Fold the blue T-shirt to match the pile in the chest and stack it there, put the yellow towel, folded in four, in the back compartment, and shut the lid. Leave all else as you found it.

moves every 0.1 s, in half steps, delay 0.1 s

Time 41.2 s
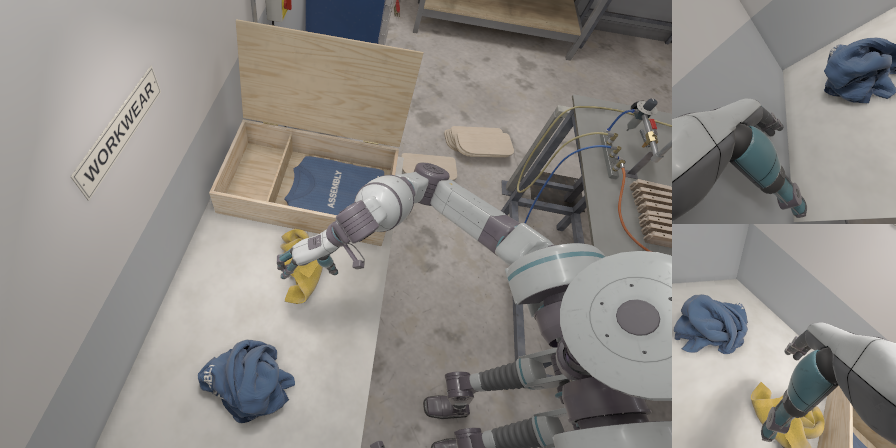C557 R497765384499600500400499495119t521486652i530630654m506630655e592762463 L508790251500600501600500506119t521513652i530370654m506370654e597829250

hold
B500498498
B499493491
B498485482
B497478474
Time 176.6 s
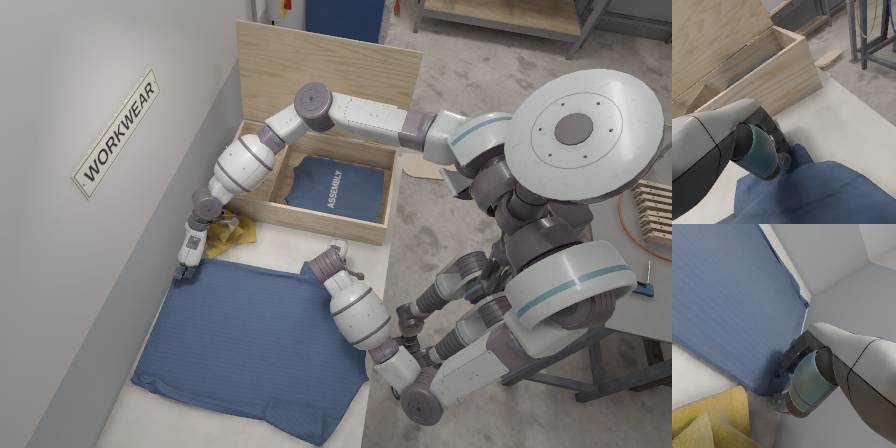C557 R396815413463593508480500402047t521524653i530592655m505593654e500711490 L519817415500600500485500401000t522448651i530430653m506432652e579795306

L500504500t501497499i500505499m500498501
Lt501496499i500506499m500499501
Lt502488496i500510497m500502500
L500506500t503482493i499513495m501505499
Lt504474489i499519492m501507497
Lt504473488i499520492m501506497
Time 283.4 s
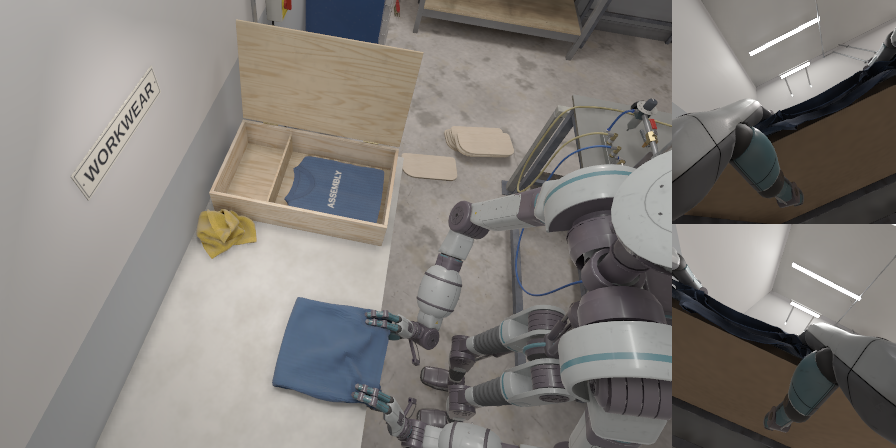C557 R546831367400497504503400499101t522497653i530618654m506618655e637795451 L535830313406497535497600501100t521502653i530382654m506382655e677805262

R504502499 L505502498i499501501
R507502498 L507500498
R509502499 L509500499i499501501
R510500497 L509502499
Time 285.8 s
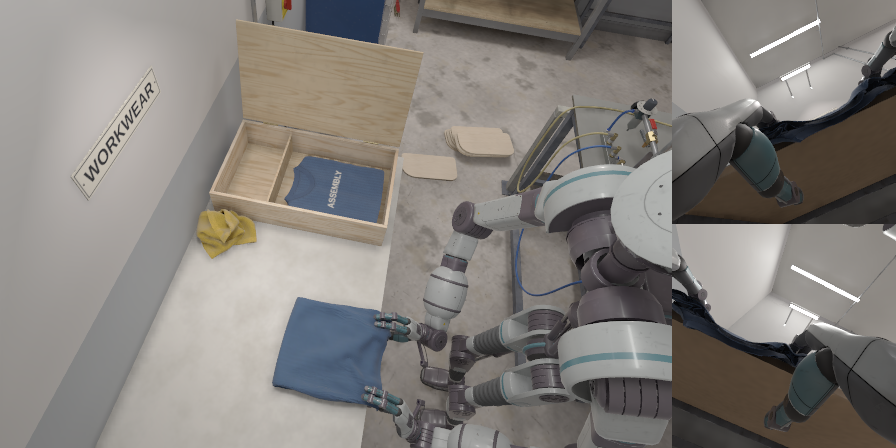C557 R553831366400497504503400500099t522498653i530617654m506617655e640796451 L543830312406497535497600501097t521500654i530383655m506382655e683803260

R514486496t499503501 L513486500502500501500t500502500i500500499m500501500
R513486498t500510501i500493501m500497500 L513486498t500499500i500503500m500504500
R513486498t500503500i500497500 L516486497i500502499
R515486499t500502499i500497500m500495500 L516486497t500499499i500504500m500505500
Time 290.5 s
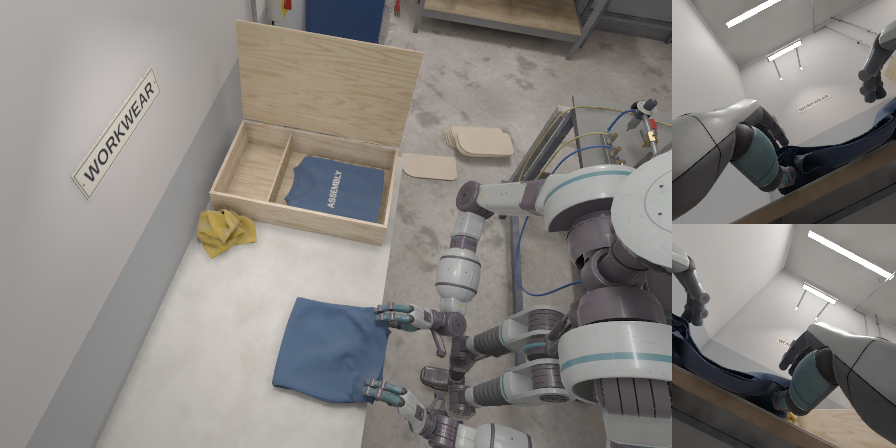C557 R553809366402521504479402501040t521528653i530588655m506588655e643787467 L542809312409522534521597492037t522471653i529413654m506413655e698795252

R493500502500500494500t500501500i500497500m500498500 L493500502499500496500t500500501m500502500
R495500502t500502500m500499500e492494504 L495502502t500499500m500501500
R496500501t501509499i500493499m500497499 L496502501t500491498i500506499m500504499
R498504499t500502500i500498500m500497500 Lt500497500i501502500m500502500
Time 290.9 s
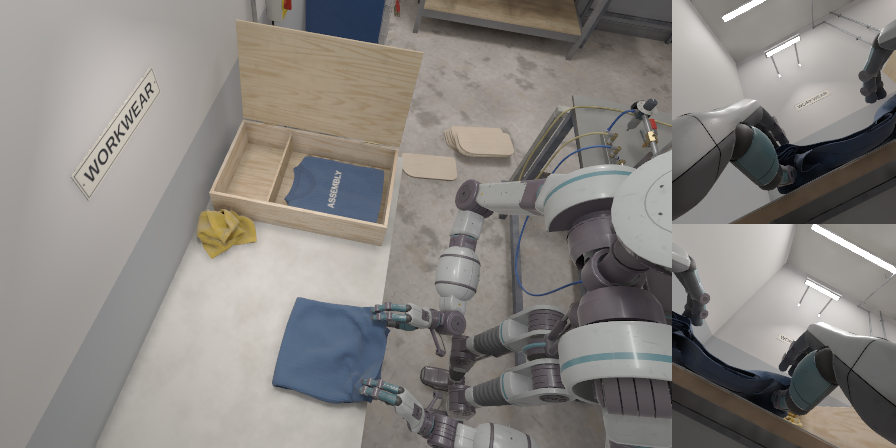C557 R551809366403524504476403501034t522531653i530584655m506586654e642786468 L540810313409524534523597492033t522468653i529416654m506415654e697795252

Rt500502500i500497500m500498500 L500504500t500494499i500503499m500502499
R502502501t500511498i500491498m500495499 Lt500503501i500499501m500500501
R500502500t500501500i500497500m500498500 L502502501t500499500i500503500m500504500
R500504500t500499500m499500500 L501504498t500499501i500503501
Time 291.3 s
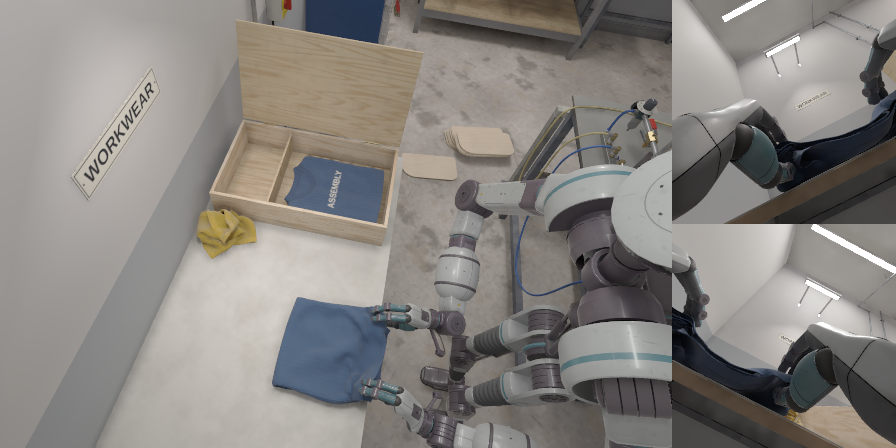C557 R552810366403524504476403501020t522539652i530577654m506581654e642786468 L541810313409524534523597492028t522466653i530418654m506417655e697795252

R501504498t500506498i500495499m500497499 L501504498t501488497i500507498m500504498
Rt502522493i500485495m500492497 L500504500t502475492i500515495m500507497
R502504501t502526492i500483494m501491497 Lt503467487i500520492m500511496
R502504501t499492503i500504502m500501502 L502502501t502476490
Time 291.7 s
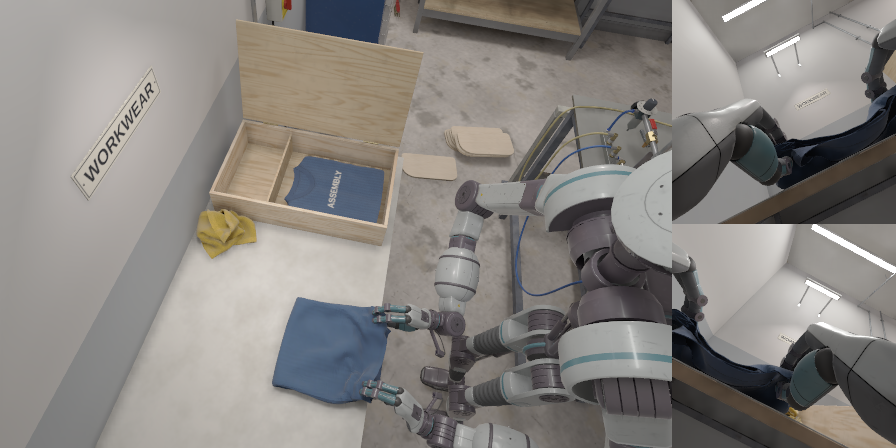C557 R552811366403524504476403501003t523549649i530569652m506575652e643787467 L541811313409524534523597492006t523452650i530427652m506424652e697795252

R500504500t499486504i500508503m500501503 L502502501i499514495
R500504500m500499502 L502504501t502478491i499515495m500507498
Rt500503500i500498500m500499500 L500504500t502477491
R502504501t502520495i500487496m500496498 L500504500i500517494m501508497
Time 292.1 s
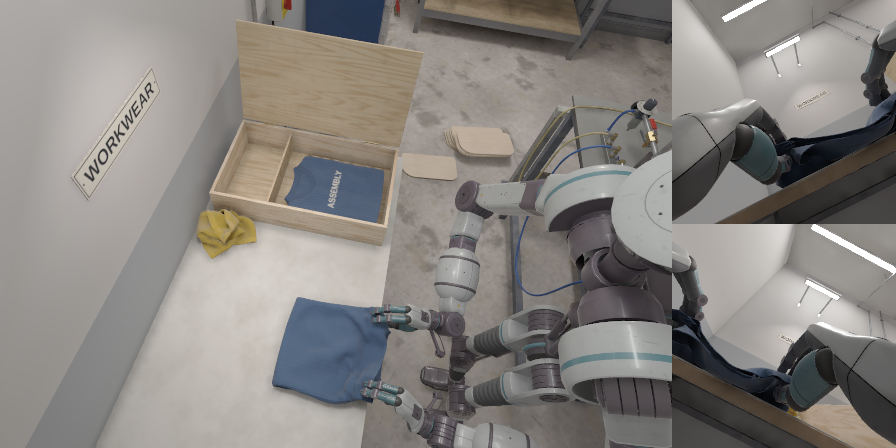C557 R552812366403524504476403501018t522537653i530576654m506576654e643787467 L541812313409524534523597492004t522451650i529427653m506426652e697795252

Rt503532489i500480493m500492496 L500504500t503475490i500518494m501509497
R501504498t503529488i499481492m500490496 L501504498
Rt503525489 Li500519493m500509497
R500504500t503525489 L500504500t503474489m500510497
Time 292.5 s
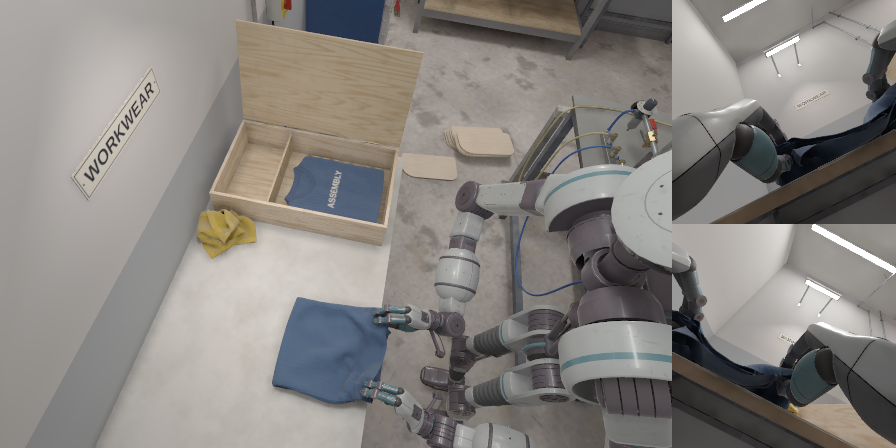C557 R552812366403524504476403501001t522549651i529570653m506571652e643787467 L541812313409524534523597492004t523452651i530428653m506427653e697795252

Rt503526489i500482493m500494498 Lt503473488i499519492
R502502501i501481493 L502502501
Rt504526488i501480492m501493497 Li499520492
Rt504527488i500479492m501492497 Lt503472488
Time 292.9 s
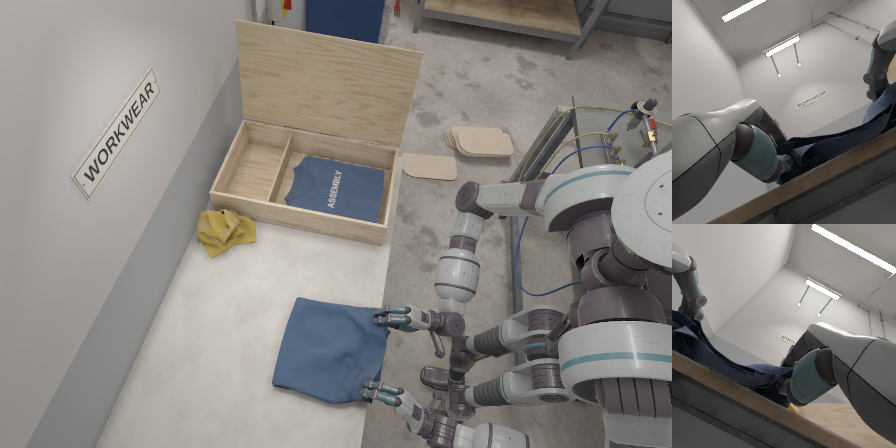C557 R552813366403524504476403501000t522549651i530570654m506570652e643787467 L541813313409524534523597492004t523452651i530428653m506427654e697795252

Lm501510495
Rt503528488
Ri501479491m500492497
hold
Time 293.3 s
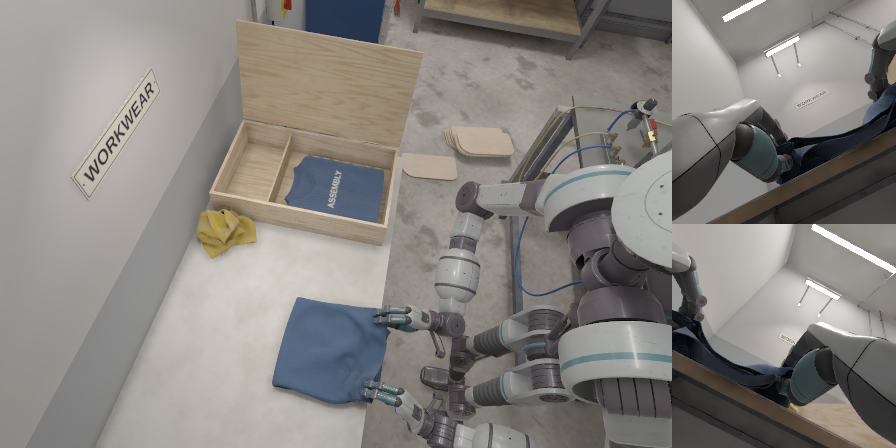C557 R552813366403524504476403501000t522549651i528569654m506569653e643787467 L541813313409524534523597492004t523452651i531428654m506427654e697795252

Rt504529487i501478490
Rt503530487m501491496
Ri496479491
Ri492484493
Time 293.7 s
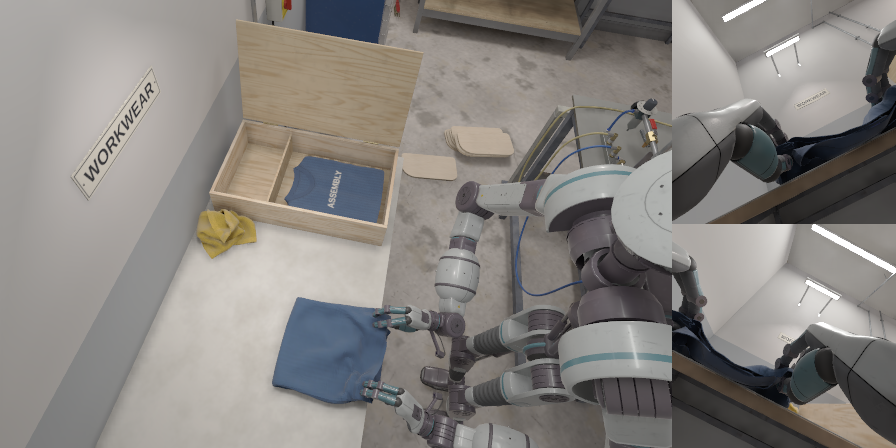C557 R552813366403524504476403501000t521551651i537564653m506569653e643787467 L541813313409524534523597492004t523452651i531428654m506427654e697795252

hold
Rt506528487i495481491
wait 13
R500498500 L500498500
R500482500 L498482499
R499464502 L498464499
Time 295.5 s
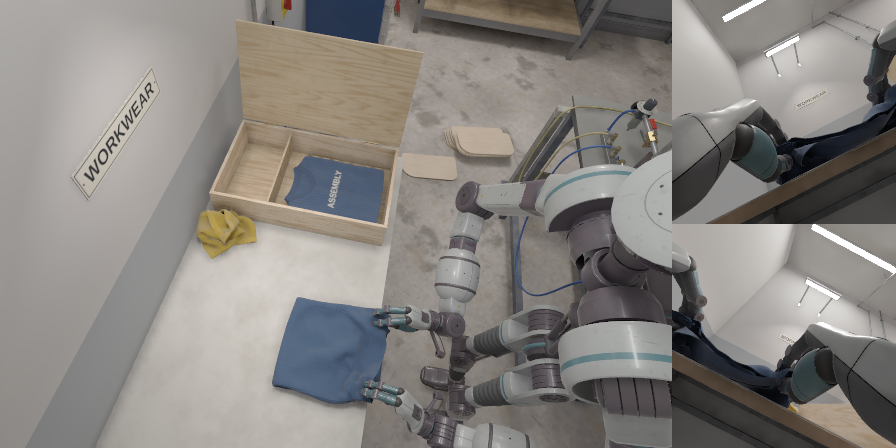C557 R552812366403524504476403501000t519551651i533566654m506570653e643787467 L541812313409524534523597492004t523452651i531428654m506427654e698795252

R497454501 L497454501498502499500
R496454501e491486514 L499456502
R494456500 L496456501500500500500
R491458501 L493456502
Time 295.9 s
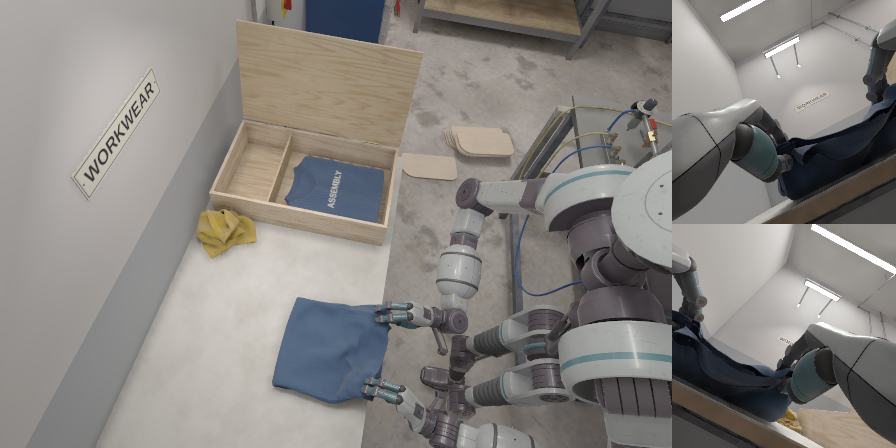C557 R552803366403524504476403501000t519551651i533566654m506570653e642784470 L541803313409525534523597491004t523452651i531428654m506427654e699793250

R490460503m501490496 L490458503
R490456505 L490458503
R490458503499500502500e487486512 L489458502
R489458501 L489458502
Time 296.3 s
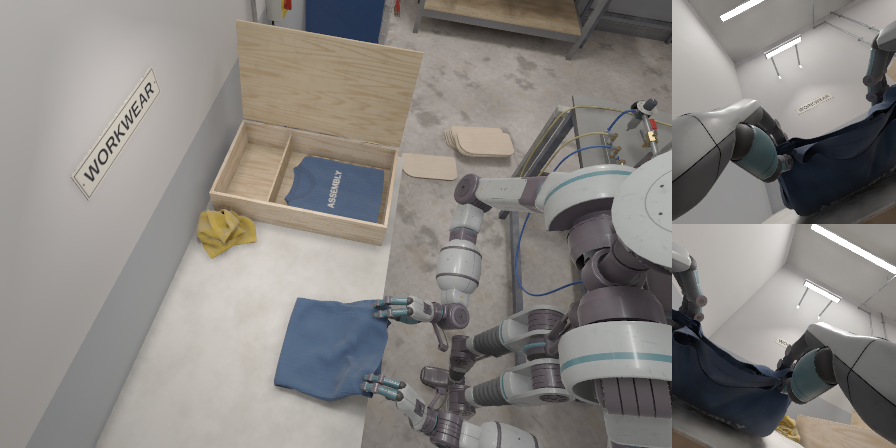C557 R550795366403524505476403501000t519551651i533566654m506570653e641783472 L539795313409525534523597491004t523452651i531428654m506427654e698794250

R487458502 L489458502
R489458502 L489456502
R490458503 L489458502
R490460503 L490460503
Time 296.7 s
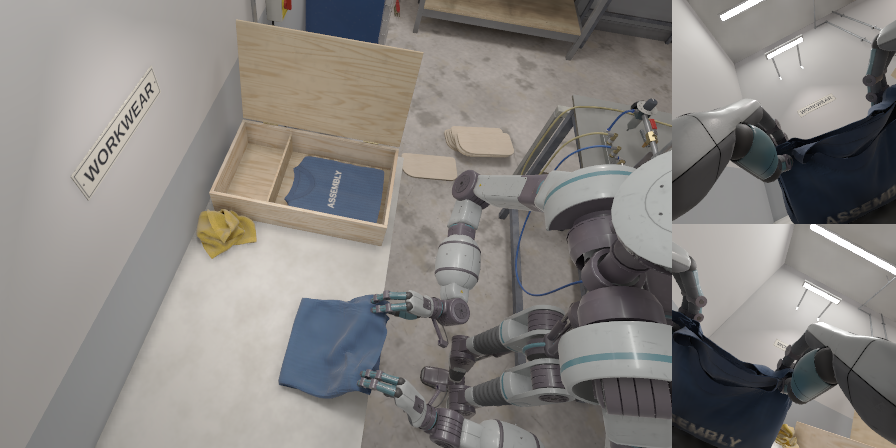C557 R547785367403524504476403501000t519551651i534566654m506570653e639780474 L536785313409525534523597491004t523452651i531428654m506427654e696795250

R493476502 L493476502
hold
R500500500 L501500498
hold
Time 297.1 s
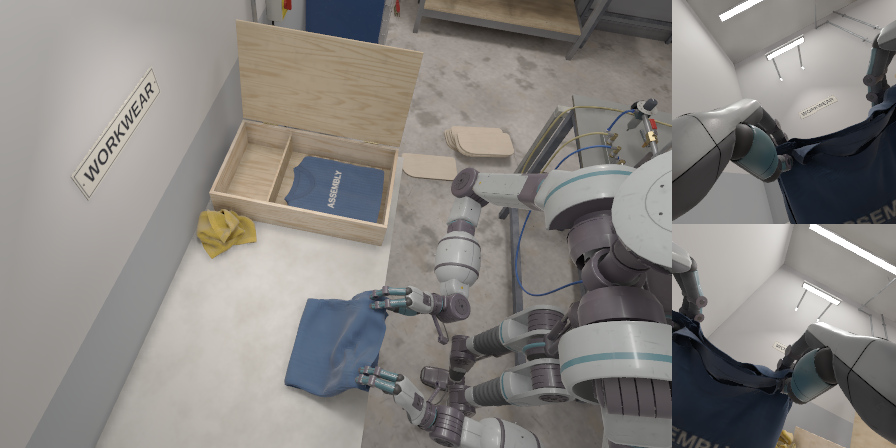C557 R546781367403524504476403501000t519551651i534566654m506570653e638779474 L535781314409525534523597491004t523452651i531428654m506427654e695795250

hold
hold
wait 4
R489478502e487490506 L490478503
R479456505e478484509 L479458505501500503500
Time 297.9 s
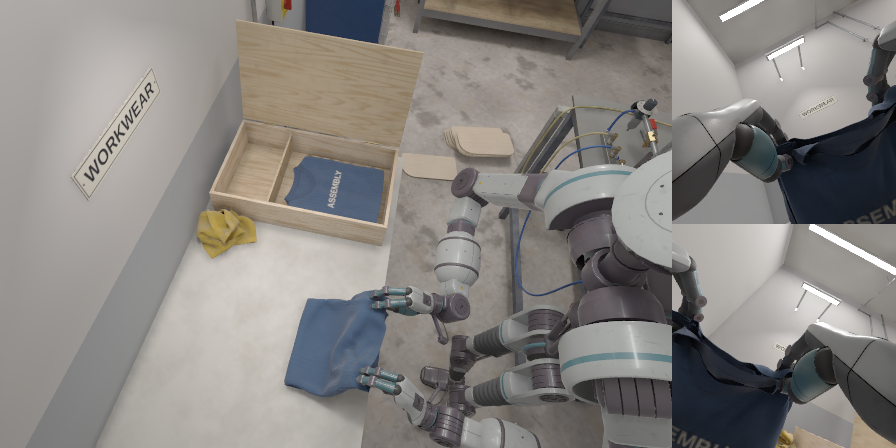C557 R545779367403524504476403501000t519551651i534566654m506570653e637779475 L534779314409525534523597491004t523452651i531428654m506427654e694796251

R473448505e477482511 L473448505
R475452506499498502500e480484508 L475450506499500502500
R475448504e480484508 L477448505501500503500
R477448505e481484506 L477448505501500503500
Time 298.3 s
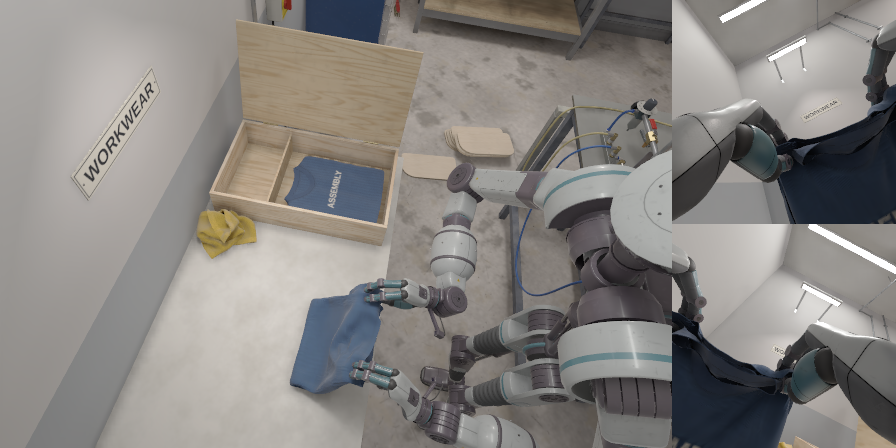C557 R540769368403523504477403501000t519551651i534566654m506570653e634776476 L529769315409523534522597492004t523452651i531428654m506427654e689798252

R475448504501500503500e479484505 L477450505501500503500
R475448506e479482505 L475448506
R475452506499500502500e479484505 L475450506501500503500
R475450506499500502500e477484505 L475450506
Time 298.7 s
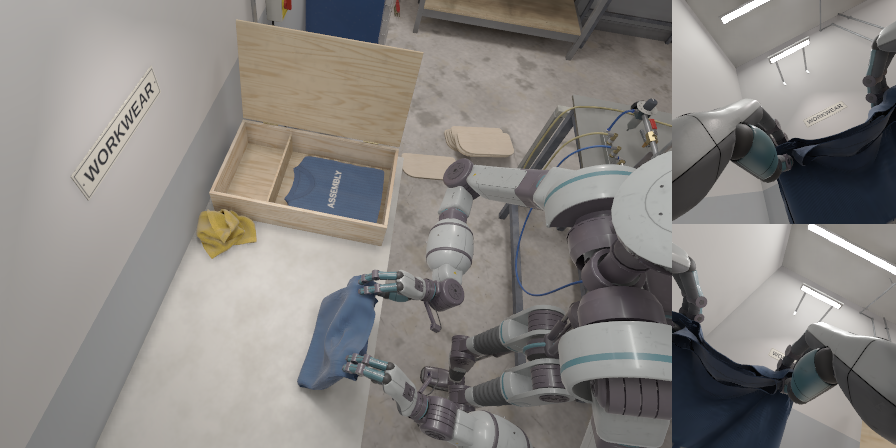C557 R534757369402522504478402501000t519551651i534566654m506570653e628772478 L523757316409521535520598493004t523452651i531428654m506427654e679802254

R473452505e477482505 L475452504
R473452505e477482505 L473450503499500502500
R473452505501500503500e478482503 L473452505
R473456505e478482503 L473456505501498503500
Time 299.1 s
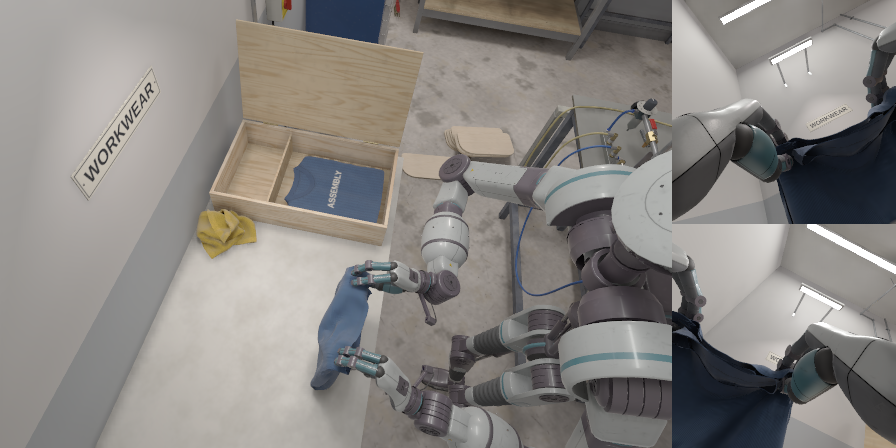C557 R528747370402521504479402501000t519551651i534566654m506570653e623768478 L518747317409521535520598492004t523452651i531428654m506427654e669805256

R472452507499500502500e476480502 L473452505
R475454506e476480502 L475454506499500502500
R473454505499500502500 L475454506
R471452505 L473454505
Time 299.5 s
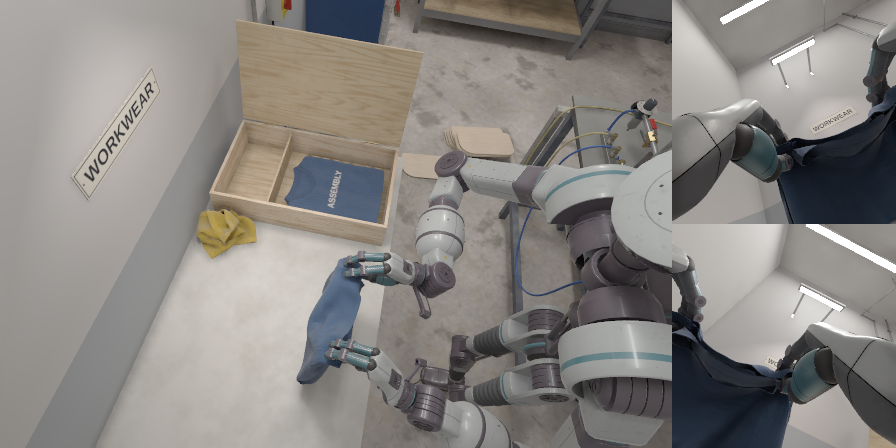C557 R522737372402520504480402501000t519551651i534566654m506570653e618764479 L512737319408520534518598493004t523452651i531428654m506427654e658807259

R471454505 L471454505501500503500
R473454505499500502500e475476504 L473454505
R475454506 L473454505
R472452507 L473452505
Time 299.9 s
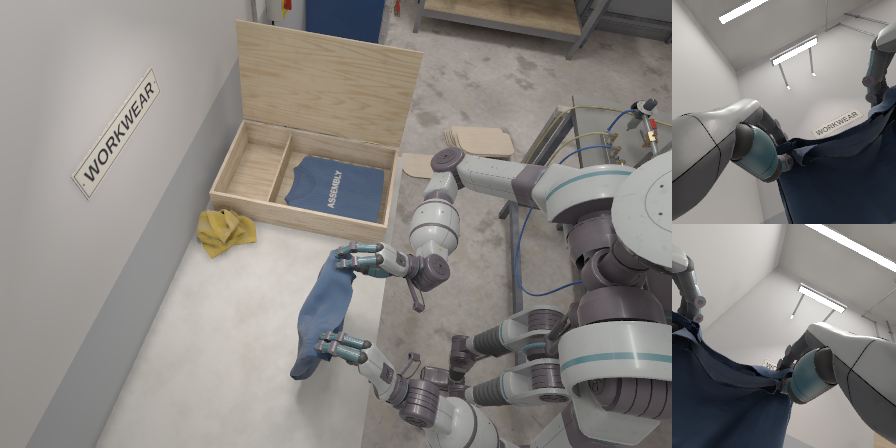C557 R516727373402519504481402501000t519551651i534566654m506570653e613759479 L506727320408519535518598493004t523452651i531428654m506427654e645808261

R473454505 L473454505
R473456505501500503500e475474504 L473454505
R473454505 L473452505501500503500
R472454507 L473452505
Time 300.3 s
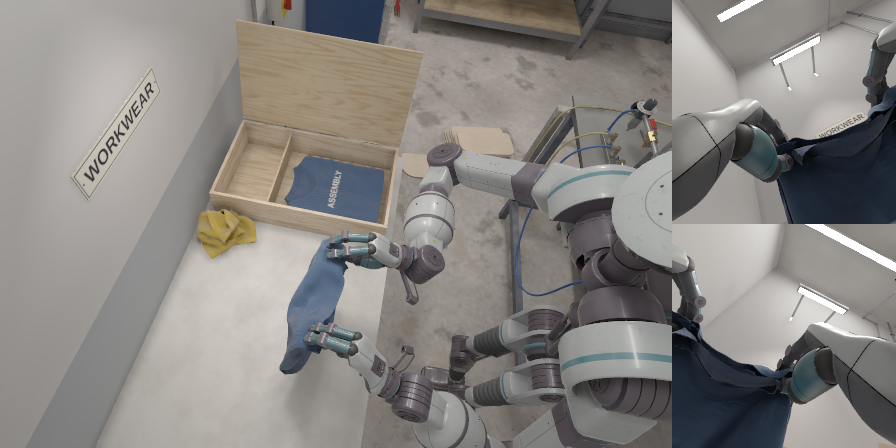C557 R511718374402518504482402501000t519551651i534566654m506570653e609756479 L501718321408519535517598494004t523452651i531428654m506427654e635808263

R473452505 L473454505
R475456506e480474502 L475458504499498502500
R484472503e486480504 L484474503
L496490501
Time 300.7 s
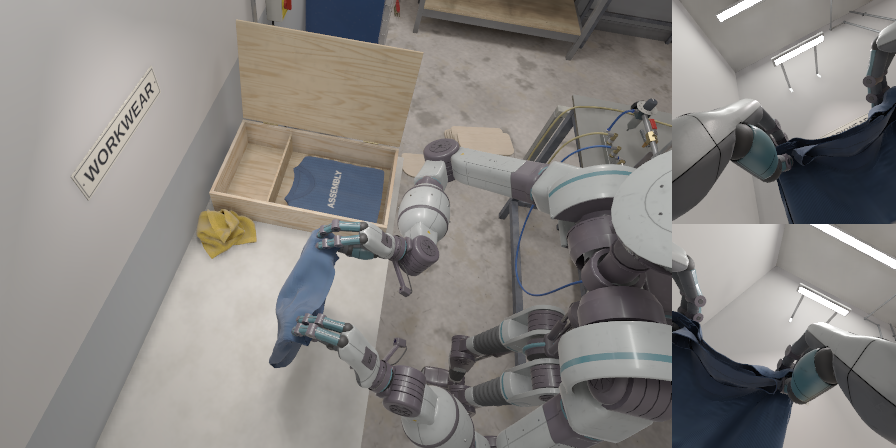C557 R505708375402518504482402501000t519551651i534566654m506570653e604750479 L495708322408517534516598494004t523452651i531428654m506427654e621806266

hold
hold
hold
hold
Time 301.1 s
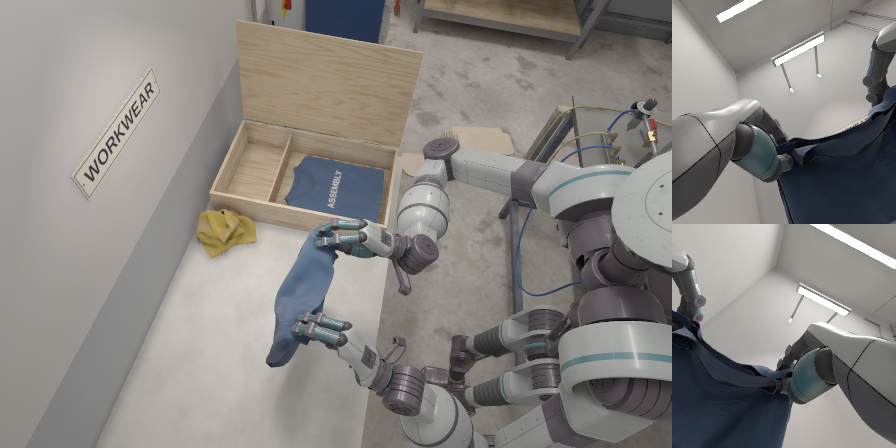C557 R505708375402518504482402501000t519551651i534566654m506570653e603750479 L495708322408517534516598494004t523452651i531428654m506427654e621806267

hold
hold
hold
hold
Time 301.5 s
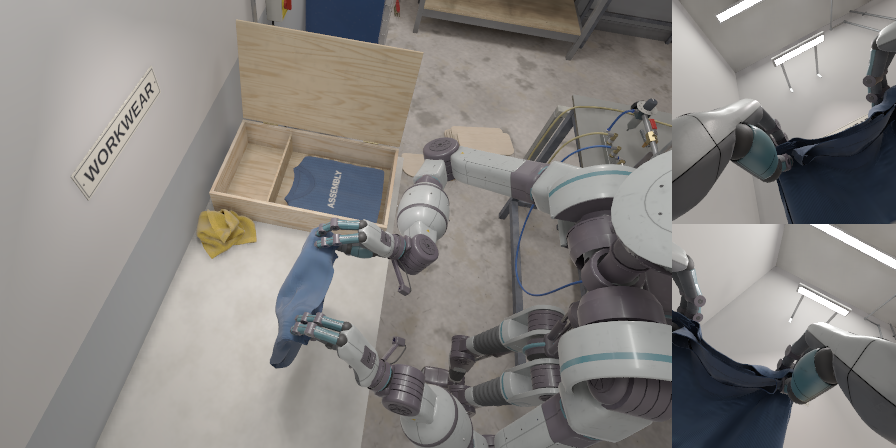C557 R505708375402518504482402501000t519551651i534566654m506570653e603750479 L495708322408517534516598494004t523452651i531428654m506427654e621806267

hold
hold
hold
hold
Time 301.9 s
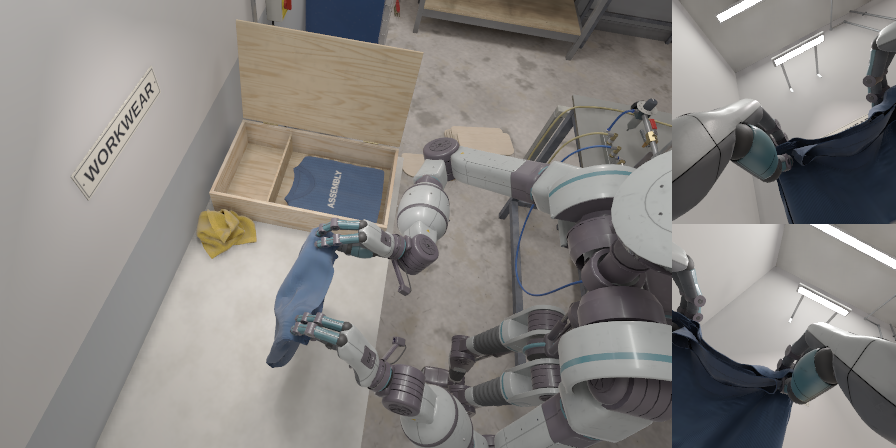C557 R505708375402518504482402501000t519551651i534566654m506570653e604750479 L495708322408517534516598494004t523452651i531428654m506427654e621806267

hold
hold
hold
B500500498
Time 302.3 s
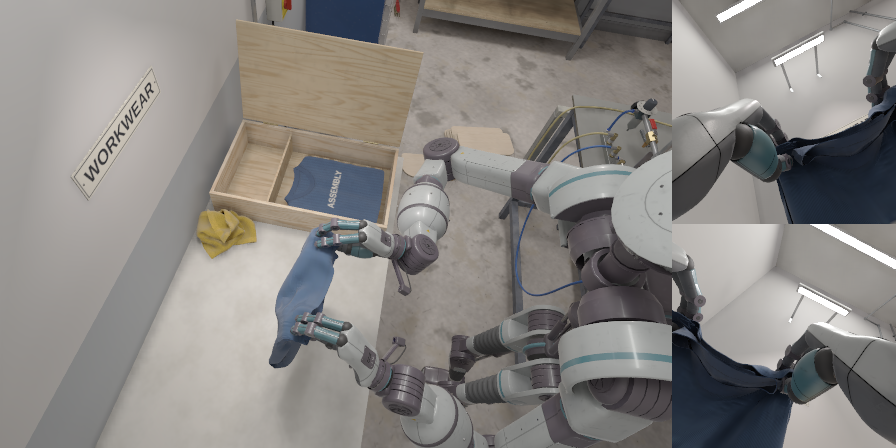C557 R505708375402518504482402501000t519551651i534566654m506570653e604750479 L495708322408517534516598494004t523452651i531428654m506427654e621806267

B502499491
B504497478
B506494463
B507492450
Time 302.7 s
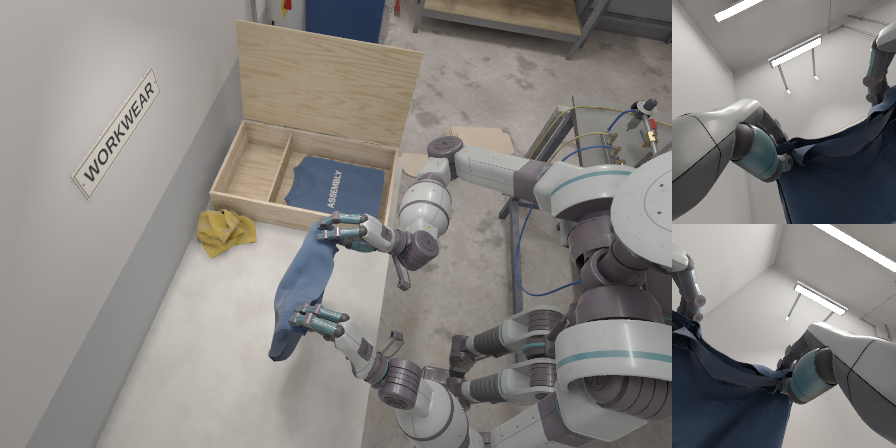C557 R506708385402518510482402502000t519551651i534566654m506570653e610750484 L493708333410517540516599493004t523452651i531428654m506427654e615806270

B509491440
B511490433
B511489428
L500500500 B511488425
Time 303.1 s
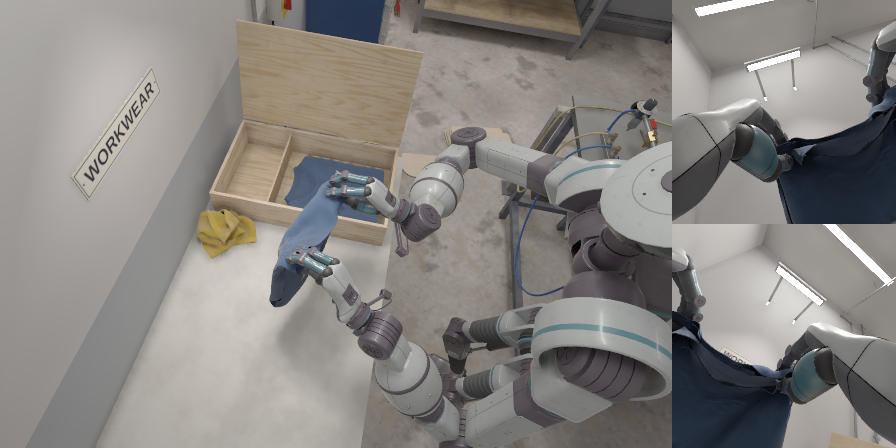C557 R514708421406518529483402505000t519551651i534566654m506570654e635750497 L490708372419517556514598490004t524452651i531428654m506427654e599806287

B511488426
B511489430
B510491436
B509492445
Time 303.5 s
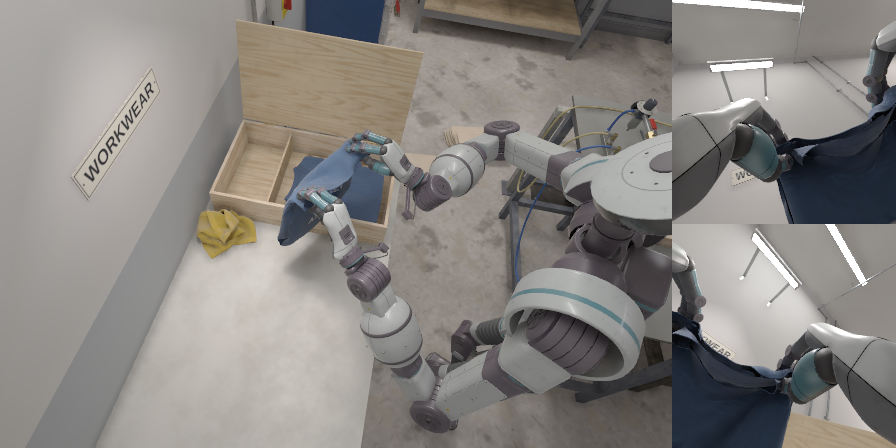C557 R530708457414518548484402509000t519551651i534566654m506570654e664750505 L497708414433517572512598487004t524452651i531428654m506428654e585806307

B507493456
B504495469
B502498483
hold
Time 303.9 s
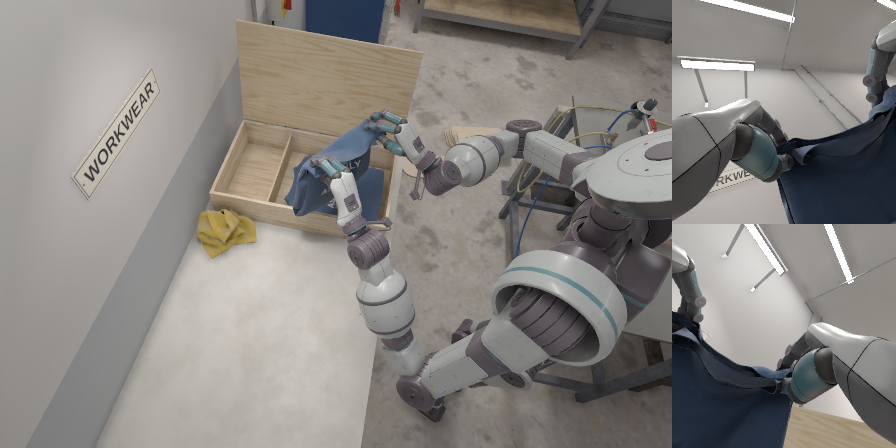C557 R540708472419518556485402511000t519551651i534566654m506570654e679750507 L503708433440517578510598486004t524452651i531428654m506428654e580806318

hold
hold
hold
hold
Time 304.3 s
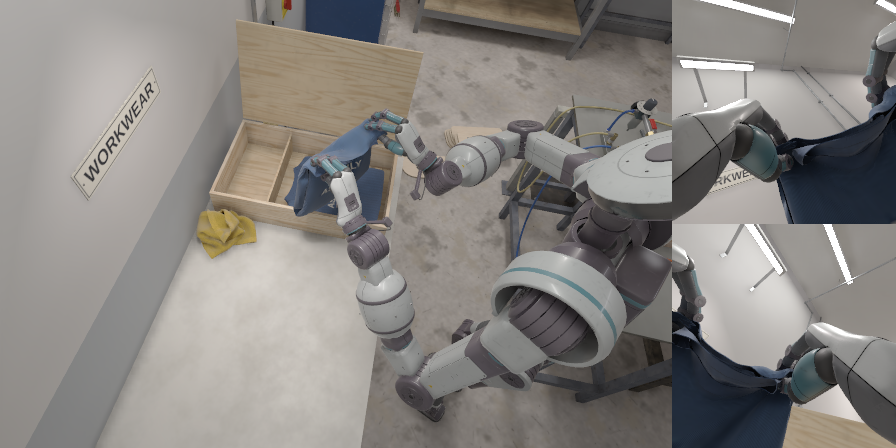C557 R539708471419518556485402510000t519551651i534566654m506570654e678750506 L502708431440517578510598486004t524452651i531428654m506428654e580806317

hold
hold
hold
hold
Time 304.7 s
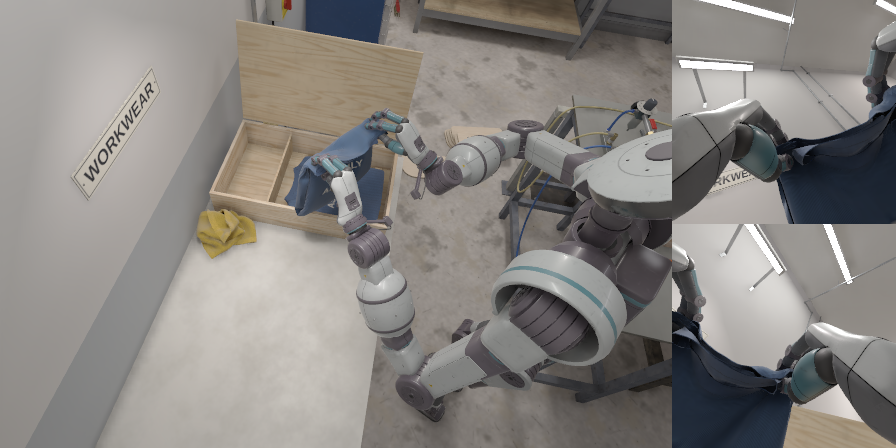C557 R540708471419518556485402510000t519551651i534566654m506570654e678750506 L502708432440517578510598486004t524452651i531428654m506428654e579806318

hold
hold
hold
hold
hold
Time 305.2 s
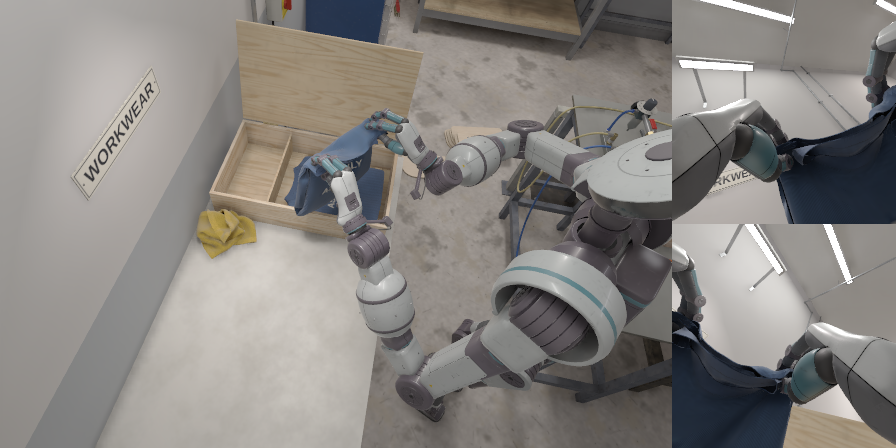C557 R540708471419518556485402510000t519551651i534566654m506570654e678750506 L502708432440517578510598486004t524452651i531428654m506428654e579806318

hold
R503498516498496495500 L514498509497496497500
R507496530495494490500 L529496519492492493500e526510553
R512494540493492489500 L538494526491490490500e523508557
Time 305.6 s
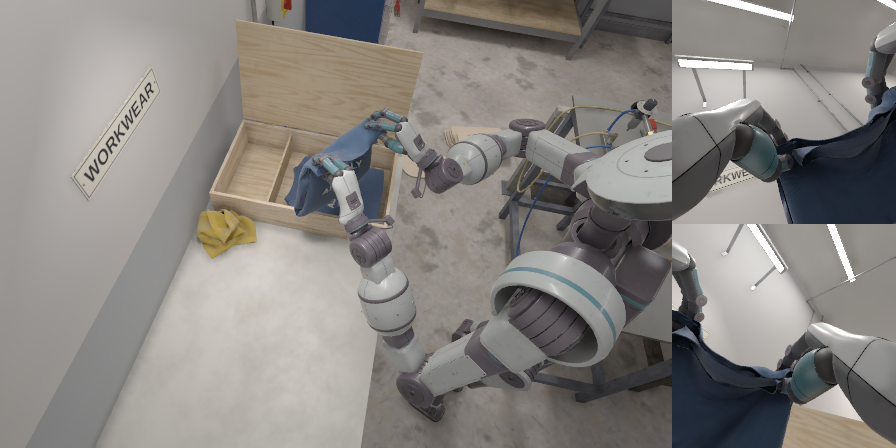C557 R540708474419522554481402512000t519551651i534566654m506570654e682747508 L505708433439521576513598484004t524452651i531428654m506428654e582807323

R510498539493492489500 L538496524491490490500m500510496e515504548
R507496536494492487500 L535496521491490490500e506502542
R505494534494492487500 L534496518491490490500e499498540
R505494534494492487500 L533496520491490490500t502471488i498520492e493494538
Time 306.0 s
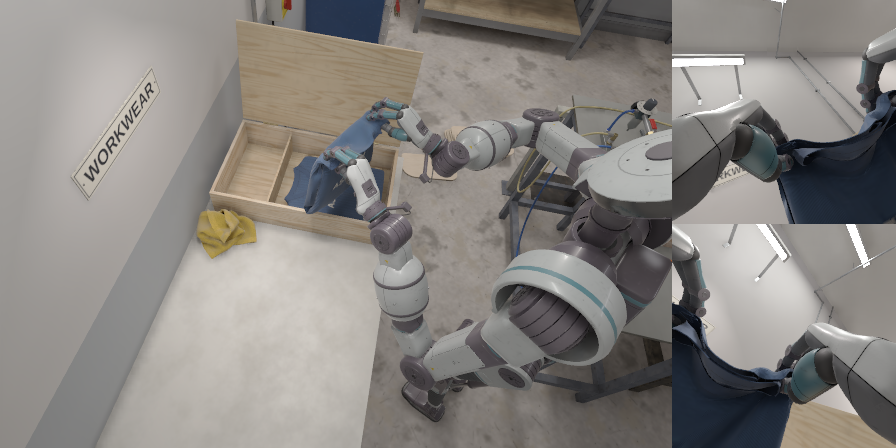C557 R541708482418531548472405515000t519551651i534566654m506570654e690739512 L513708438435531570522595479004t524452651i531428654m506428654e584808333

R507496536494492487500 L535496523491490490500e489492538
R508494537494492487500 L535494523491490490500t502470487i499521492m501510496e482490538
R508496537494492487500 L535498523489490490500e478488539
R507496536493490489500 L533496522489490490500m501511495e474486540
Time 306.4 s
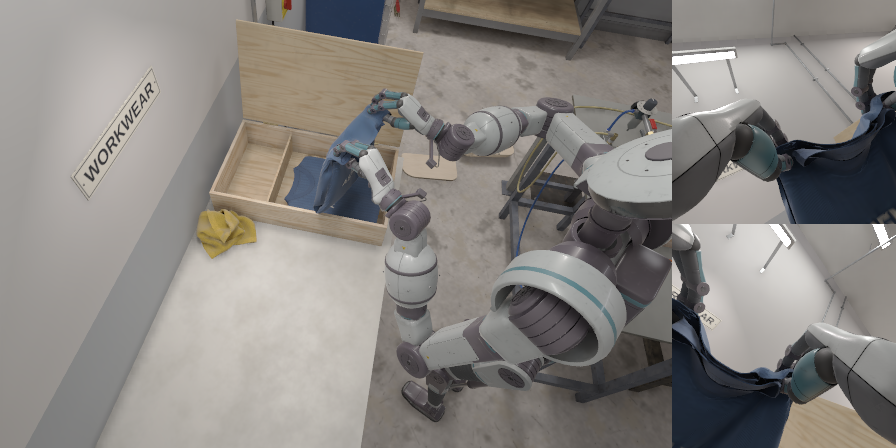C557 R543707489419541542463409517000t519551651i534566654m506570654e698731515 L520707443433540562531592474004t524452652i531429654m506428654e582806341

R507494536493490489500 L533496522491490489500t502469486i498521491e471482541
R506496538494492487500 L533498522491490489500e467480541
R507496536496492488500 L533496522491490490500e463478544
R507498536494492487500 L533496522489490490500e462474548
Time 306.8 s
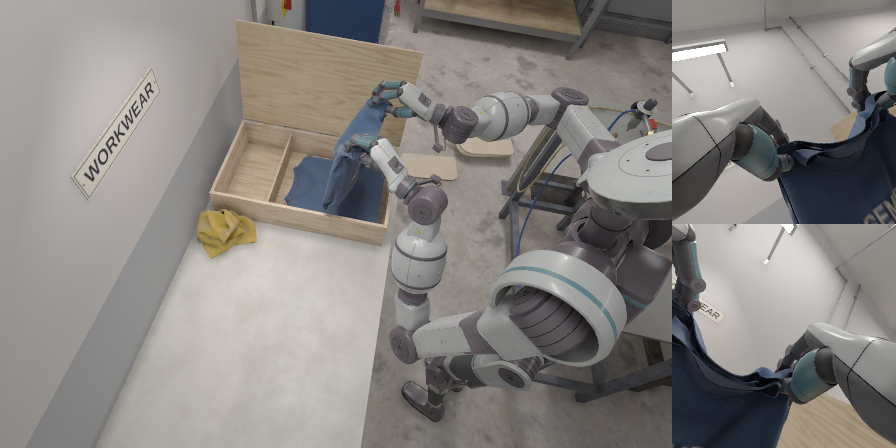C557 R544707497420549535454413518000t519551651i534566654m506570654e705722517 L527707447432549554540587471004t524452652i532429654m506428654e575802349

R507496536494492487500 L533496522489490490500e461470550
R510494533494492487500 L533496522491492490500e461468550
R515500531494492487500 L535500521489492490500m500511495e464468549
R523500525494494487500 L538500518489494488500e464466549
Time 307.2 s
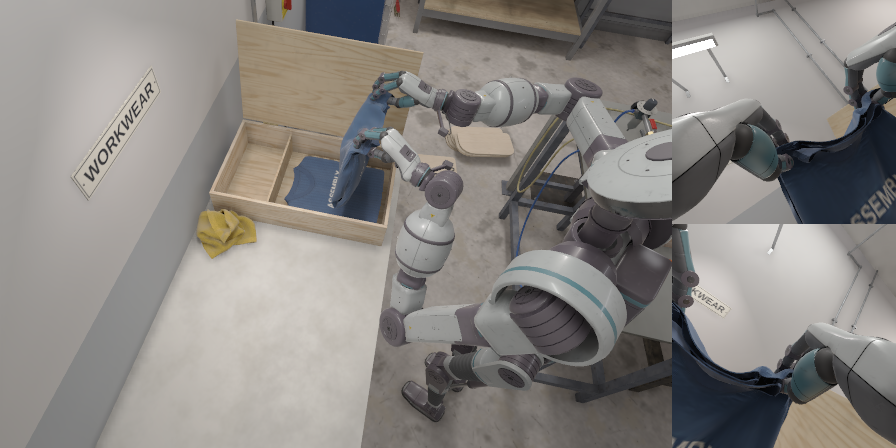C557 R546707504424558528445419519000t519551651i534566654m506570654e712714518 L534707451432558546548582468003t524453652i532429654m506428654e568796360

R531496519496496486500 L540498512492496487500e465464545
R538504513497498484500 L541506510493498485500i497521491e472468543
R543502511496498486500 L541504510493498485500e493476551
R545504511496498486500 L543502511492498487500e516484556
